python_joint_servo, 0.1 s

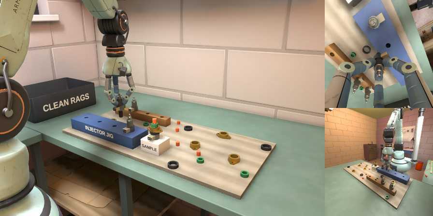R joints -30 12 114 -6 47 -101, 358 210 134, 0 0 -100, -70 72 0, 16, tips 0 -16 147, 14 9 147, -14 8 146. Torso joints 268. Base. Camera -40 -561 398, 57 76 -33, 79 -61 -2
arm.servo_j([-0.524, 0.211, 1.986, -0.098, 0.817, -1.756])
arm.gripper.move(0.016)
arm.move_thumb(0.000, -0.016, 0.147)
arm.move_index(0.014, 0.009, 0.147)
arm.move_middle(-0.014, 0.008, 0.146)
torso.move(0.268)
base.move(0.000, 0.000, 0.000)

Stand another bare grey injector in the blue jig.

arm.servo_j([-0.539, 0.163, 2.080, -0.102, 0.779, -1.735])
arm.gripper.move(0.002)
arm.move_thumb(0.000, -0.010, 0.144)
arm.move_index(0.006, 0.003, 0.143)
arm.move_middle(-0.008, 0.004, 0.143)
